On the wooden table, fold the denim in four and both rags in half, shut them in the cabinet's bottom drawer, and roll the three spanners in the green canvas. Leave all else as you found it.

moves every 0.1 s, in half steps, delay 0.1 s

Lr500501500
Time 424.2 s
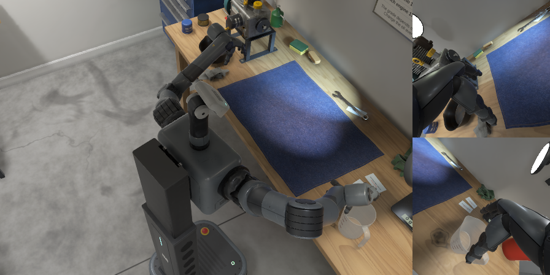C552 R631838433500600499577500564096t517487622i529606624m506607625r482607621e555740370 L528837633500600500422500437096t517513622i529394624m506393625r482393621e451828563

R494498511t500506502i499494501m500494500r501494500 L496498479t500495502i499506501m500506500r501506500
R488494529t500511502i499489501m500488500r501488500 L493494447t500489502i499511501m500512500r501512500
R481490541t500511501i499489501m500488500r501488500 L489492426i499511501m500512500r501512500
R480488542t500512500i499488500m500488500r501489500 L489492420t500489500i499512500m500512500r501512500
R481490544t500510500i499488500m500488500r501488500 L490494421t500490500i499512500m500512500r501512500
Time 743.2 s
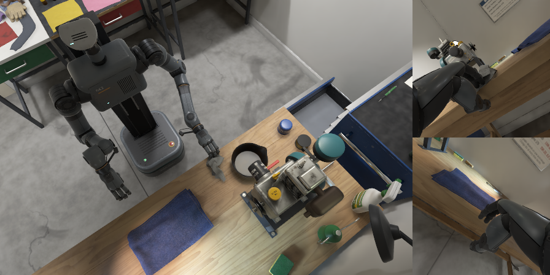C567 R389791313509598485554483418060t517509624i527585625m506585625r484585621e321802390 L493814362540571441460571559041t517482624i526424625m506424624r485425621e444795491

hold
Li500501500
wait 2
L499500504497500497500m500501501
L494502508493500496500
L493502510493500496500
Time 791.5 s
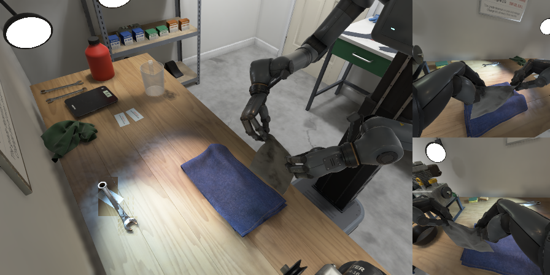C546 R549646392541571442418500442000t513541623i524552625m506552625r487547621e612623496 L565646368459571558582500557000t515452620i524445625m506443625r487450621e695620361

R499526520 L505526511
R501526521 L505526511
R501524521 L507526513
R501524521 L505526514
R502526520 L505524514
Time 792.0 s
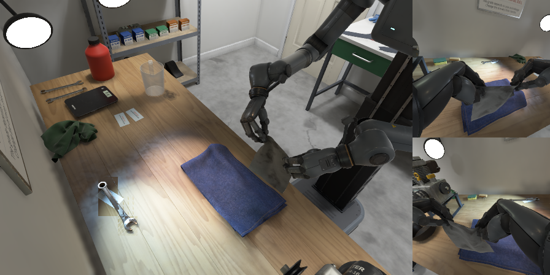C546 R550653396541571442418500442000t513541623i524552625m506552625r487547621e616623500 L566653373459571558582500558000t515452620i524445625m506443625r487450621e697622366

R502526520 L505526514
R502524520 L505524511
L504516507
R498506507
hold
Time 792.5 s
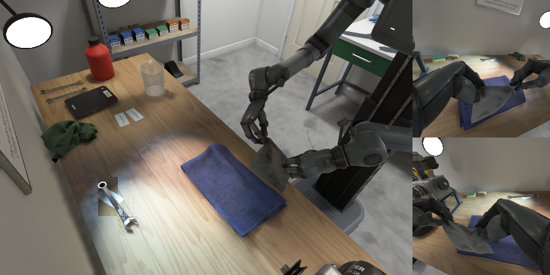C546 R551658400541571442418500442000t513541623i524552625m506552625r487547621e617624502 L567658377459571558582500558000t515452620i524445625m506443625r487450621e697623369

hold
hold
hold
hold
hold
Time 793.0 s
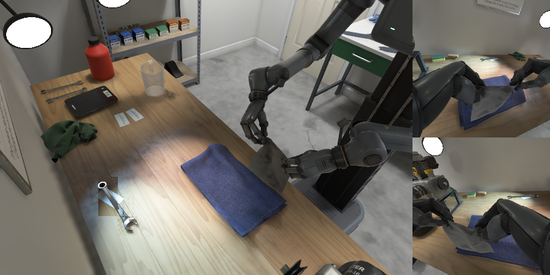C546 R551658400541571442418500442000t513541623i524552625m506552625r487547621e617624502 L567658377459571558582500558000t515452620i524445625m506443625r487450621e697624369

hold
R497502503 L500502497500500497500
R497508500501500499500 L501512499502500496500
R497516497504500496500 L500522500504500493500
R499522496506500495500 L499526501504500493500
R497522494504500493500 L499526501504500493500
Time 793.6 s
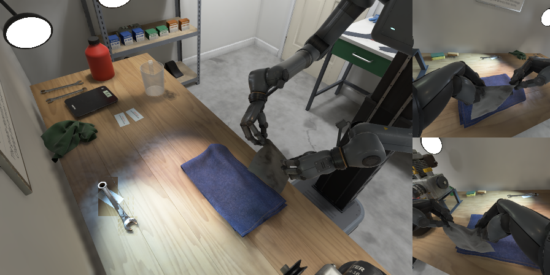C546 R551661399542571444418503442000t513541623i524552625m506552625r487547621e616624500 L567661377461571559582497558000t515452620i524445625m506443625r487450621e696623369

R493518493503500494500 L496522498504500493500
R489512491503500494500 L490516493504500493500
R489512491504500493500 L486512491504500493500
R489512491504500493500 L486512491504500493500
R488512490504500493500 L486512491506500495500
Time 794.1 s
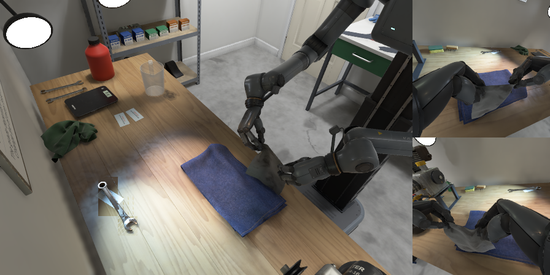C546 R549665398546571446419509443000t513541623i524552625m506552625r487547621e613623497 L566666376465571562581490557000t515452619i524445625m506443625r487450621e692623367

R488512490503500494500 L489514491506500495500
R488514490503500497500 L488514490
R486514491 L486514488
R485514490 L485514490
R485514490 L485514490
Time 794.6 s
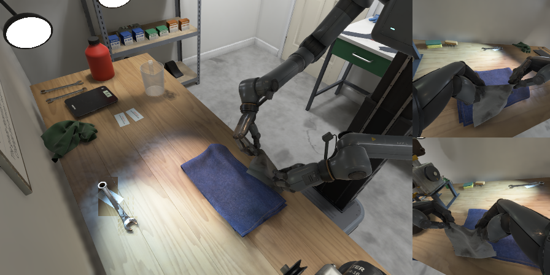C546 R546669395549570448419514443000t513541623i524552625m506552625r487547621e609622493 L562670374468570564581485557000t515452619i524445625m506443625r487450621e687621365

R485516490 L485514490
R486514488 L486514488
R486514488497500503500 L486516488497500503500
R488514490496500507500 L486516491494500505500
R488516493496502507500 L486516491493500507500
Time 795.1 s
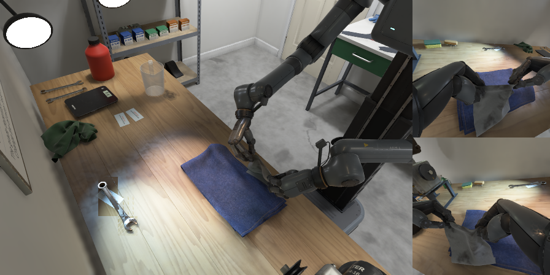C546 R541673392548570447419512443000t513541623i524552625m506552625r487547621e605621487 L557674370467570563581487557000t515452619i524445625m506443625r487450621e681619365

R486516491494502508500 L486514491494500508500
R486516491494500508500 L488514490496500507500
R489514491496500507500 L490516490496500507500
R492508494 L493510493
L497502497499498501500
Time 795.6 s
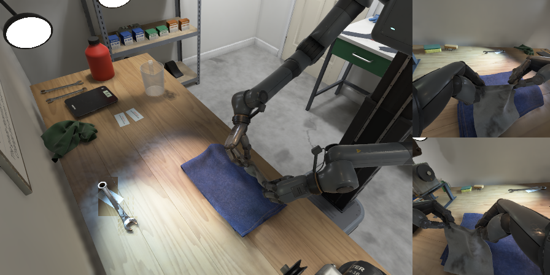C546 R538677389543571444418505443000t513541623i524552625m506552625r487547621e604620484 L554678368463571560582494557000t515452619i524445625m506443625r487450621e678619365

hold
hold
R501500501
hold
L500500500
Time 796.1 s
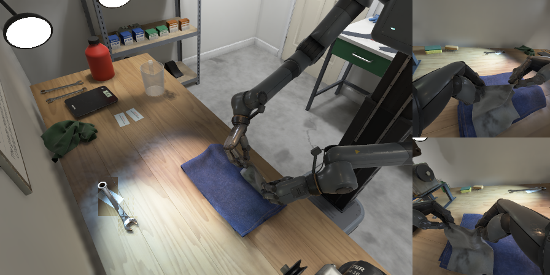C546 R537677389543571444418504443000t513541623i524552625m506552625r487547621e603620484 L554678368462571559582495558000t515452619i524445625m506443625r487450621e678619366

hold
hold
R499506501494500508500 L501506504496500507500
R497512500490500515500 L501512507491500514500
R494516500490500515500 L501514507490500515500
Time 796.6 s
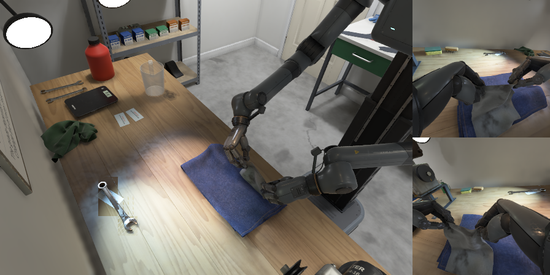C546 R537679389540571442418499443000t513541623i524552625m506552625r487547621e604620484 L554679368460571558582499558000t515452620i524445625m506443625r487450621e678619366

R494514500488500514500 L501514507488500517500
R494514500487500515500 L501516507489500518500
R497516500488500517500 L501516507491500517500
R503516503490500515500 L505516506490500515500
R510516507490500515500 L510516507490500515500i498521490
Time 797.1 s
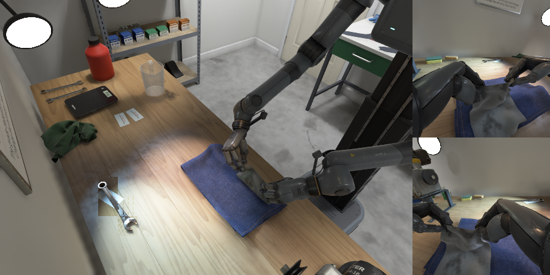C546 R535683389530570435420481443000t513541623i524552625m506552625r487547621e605621483 L554683370449569551581518557000t515452620i524445625m506443625r487450621e679621371

R514516509490500515500 L512516510490500515500
R511516509490500515500 L512518510490500515500
R511516509488500514500 L511518509490500515500
R512518507488500514500 L511518509490500515500
R514518509491500514500 L514518509491500514500
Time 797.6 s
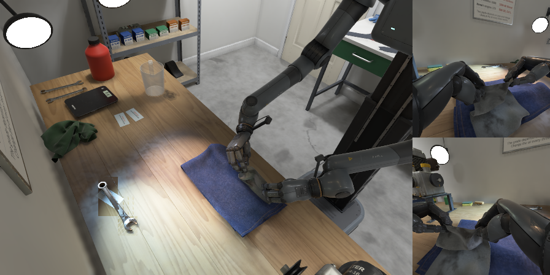C546 R538687391521566428423465446000t513541623i524551625m506552625r487547621e609622482 L556688372439566544577535554000t515452620i524446625m506444625r487450621e680623375

R515514510491500514500 L517516509491500511500
R515514510491500511500 L517516512491500511500
R517516512491500511500 L517516512493500512500
R517516512493500512500 L517516512494500511500
R515516510491500511500 L515516510493500510500
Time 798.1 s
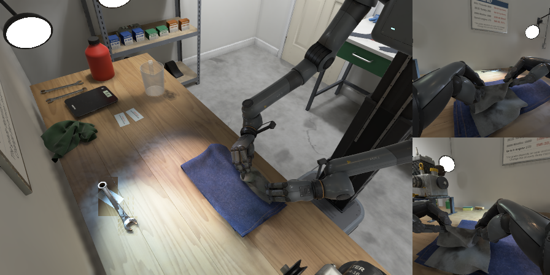C546 R542692394512562422429451450000t513541623i524551625m506552625r487547621e614624479 L561693375431562538572548550000t515452620i524446624m506444625r487450621e681624379

R515514510494500508500 L517516512494500508500t507475486
R517512509496500507500 L517514512496500507500
R517512512497500506500 L517512512497500506500
R517514512496500504500 L517512512497500506500
R517514512496500504500 L517514512496500504500
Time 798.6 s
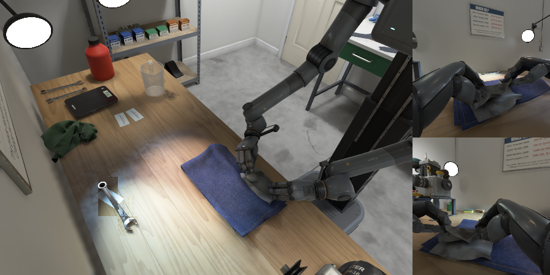C546 R546695397508559420432445452000t512541623i524551625m506552625r487547621e615624478 L565696378428559536568555548000t515452620i524446624m506443625r487450621e680624381

R512512510497500506500 L514514509497500503500
R510508507 L508508506
hold
hold
hold
hold
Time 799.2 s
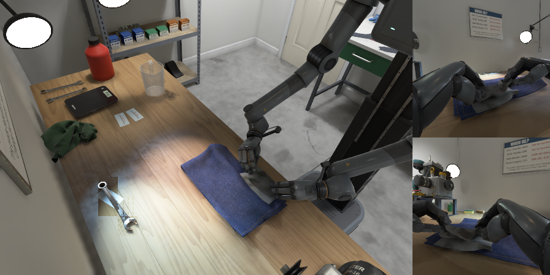C546 R549698398507558419433442453000t512541623i524551625m506552625r487547621e615624478 L567698379427558535567557547000t515452620i524446624m506443625r487450621e680624383

R496500498t509534482i498476488m500488494 L497500497499500501500t507476486
R492500497499498499500t507524489i499485493m500494496r500505500 L496500496t505485493i499513494m500507497r500496500
Rt505503498i500502499m500505499r499515502 Lt503504501i500499499m500498499r499492500
Rt504488501i501513501m500512500r499516500 L499500499t502518504i501489500m500491500r499488500
Rt505485501i501512499m500513500r499511500 Lt503522504i501488500m500491499r499491499
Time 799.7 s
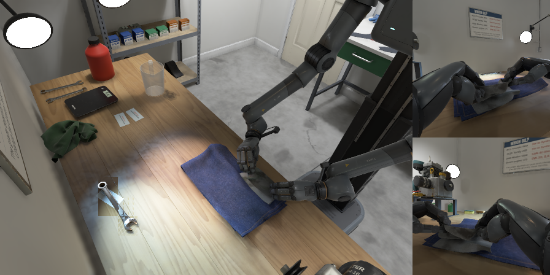C546 R547698398508558419433443453000t513541622i524553625m506555624r487556622e612623477 L566698379426558534567557547000t514454620i524444625m506441625r487445621e679624383

Rt504483501i501515499m500511500r499507499 Lt503522503i501488500m500492500r499491500
Rt501493500i501507499m500505500 Lt501509501i500495500m500497500r499494500
Ri500503500m500501500 Lt500501500i500499500
Rt499502500
Rt500505500i500500501r500497500 Lt499498500
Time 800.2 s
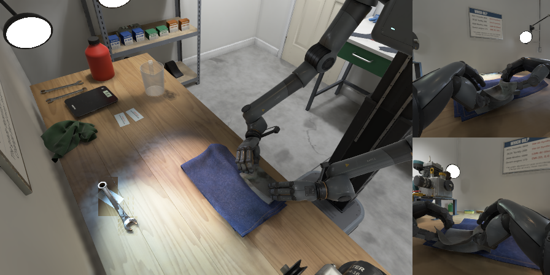C546 R548698398508558419433443453024t517526623i525567624m506567624r486566621e612623477 L566698379426558534567557547024t518474624i525433624m506433624r486434621e679624382

Rt500508499i500498500m500499500 Li500501500
R498498504t501510498i500497499m500498499 L503500497
R490498515t500507499r500498500 L510498488
R484498526t500502500m500499500r500498500 L518498478
R481496529t499492502i500502501m500501501r500501500 L521498472
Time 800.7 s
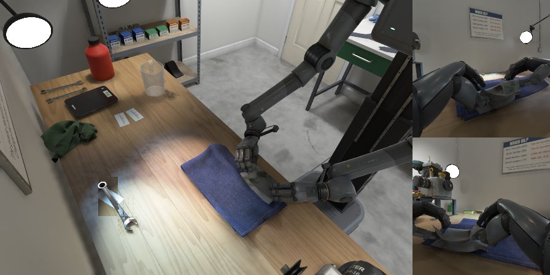C546 R546697400508558419433443453011t518536622i525564624m506565624r486562621e612623477 L568698377426558534567557547023t517473624i525434624m506434624r486434621e680624382

R482496528500502500500r500504500 L521498472
R484496526 L521498475
R491498517 L512498486
hold
hold
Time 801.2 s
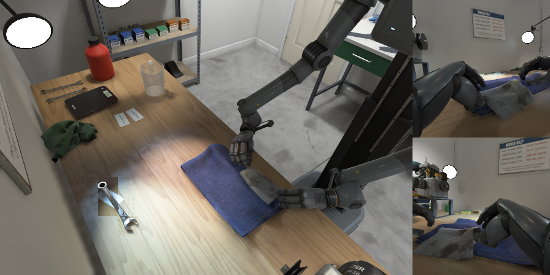C546 R542697406507558419433443453021t517528624i525566625m506566625r486566621e610623480 L572698371426558534567557547023t517473624i525434624m506434624r486434621e685625378

R495492513 L501492501497498497500t500502500i500497500m500498500r500497500
R491484525 L506484500494494497500t500508500i501492500m500492500r499492500
R490480531 L508480500493492496500t500508500i501491500m500492500r499491500
R490480531 L508480500492494494500
R489480532 L506480500493494496500
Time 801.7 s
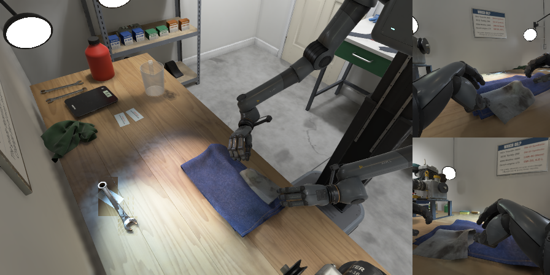C546 R541693411507558419433443453021t517528624i525566625m506566625r486566621e613624484 L573694371427562529567557547037t517480624i526426624m506427624r485426621e691626380

R491484528 L506482497493494496500m500499500
R494490514 L503488497t500501500e518502502
R497496506 Le509496478
Le504494466
Le504492463
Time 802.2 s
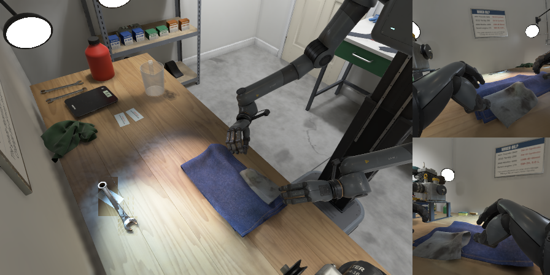C546 R539690416507558419433443453021t517528624i525566625m506566625r486566621e615625488 L574692371428565524567557547040t517481624i526425624m506425624r485425621e697627382

Le501492460
Le499488458
Le494486456
Le492484453
L500500500e485480449
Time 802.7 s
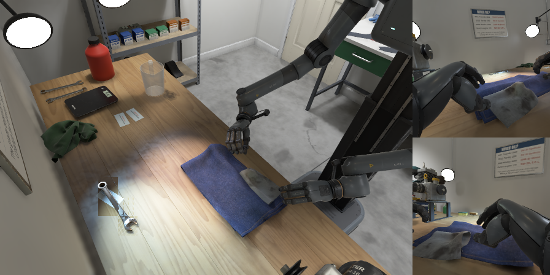C546 R539690416507558419433443453021t517528624i525566625m506566625r486566621e615625488 L574692371427564524567558547040t517481624i526425624m506425624r485425621e697623368

Le479476448
Le473472448
L499500501e468470451
R500498503 L496498507497496497500t500506500i501494500m500494500r499494500e474480469
R500496506 L488498517490492493500t500512500i501489500m500488500r499489500e490498498
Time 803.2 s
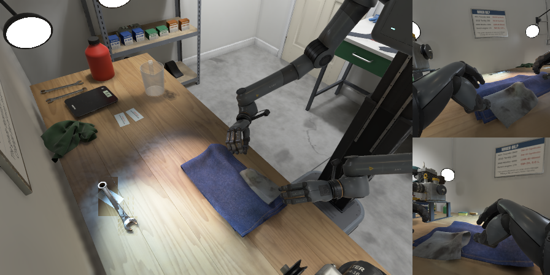C546 R539690416507558419433443453021t517528624i525566625m506566625r486566621e615624488 L574692371428565524567557547040t517481624i526425624m506425624r485425621e691618357

R500494508 L485498528488490490500t500514500i501486500m500486500r499486500e497510517
R501492510 L483498529485488490500e495512521
R501492510 L483498529485488490500
R500494508e502500517 L482498528486488491500
R498492507 L484500526485488490500
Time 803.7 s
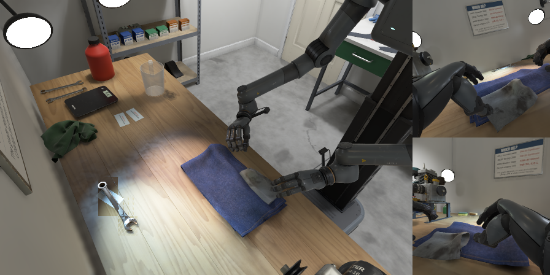C546 R539688418507558419433443453021t517528624i525566625m506566625r486566621e617625491 L569691378432573506567557547069t516496624i528410624m506410624r484410621e688619362

R500494508 L484500526485488490500
R500494508 L482498528486488488500
R500492508 L482498528486488488500
R498490510 L488504519490492493500
R500490511 L494516508
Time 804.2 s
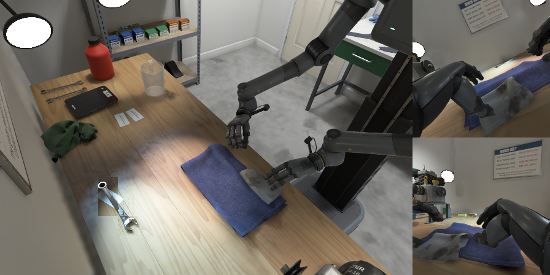C546 R538686421507558419433443453021t517528624i525566625m506566625r486566621e618625494 L565692384440579490567557547070t516496624i528410624m506410624r484410621e682621369

R500490511 L500522500
R500488511 L501522501
R498490510 L503516500
L500506500
hold
